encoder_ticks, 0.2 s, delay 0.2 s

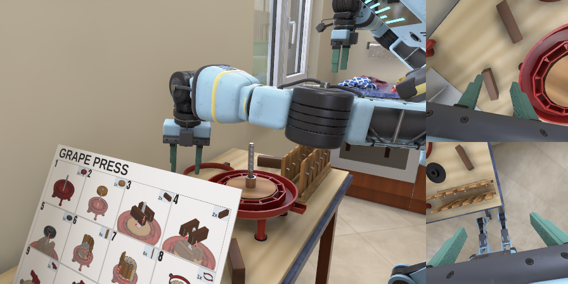R joints 159 32 -89 99 -53 105 -107, 412 -130 1175, 0 0 -100, 0 -100 0, 110. L joints 133 53 -100 66 96 -88 -40, 618 461 961, 10 1 -100, -80 -60 -8, 48. Torso joints 367. Base. Camera 149 1008 1264, 55 -78 -31, -82 -57 -1
3857,2410,1039,3176,1447,3243,828,110,3564,2646,908,2798,3135,1044,1588,48,367,0,0,2048

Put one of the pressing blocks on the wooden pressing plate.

3860,2409,1040,3173,1449,3246,828,110,3476,2584,886,2596,3166,1071,1770,48,365,0,0,2048
